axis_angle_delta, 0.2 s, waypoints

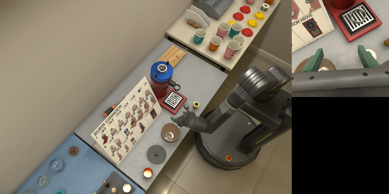R 390 435 151, 56 -26 -79, -43 -91 0, 76. Base. Camera 235 1036 1450, 27 -39 -88, -79 -61 3

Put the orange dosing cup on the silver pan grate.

position: -2.9 5.9 1.3; rotation: -0.04 -0.11 0.99 9.6
base: 0.0 0.0 0.0
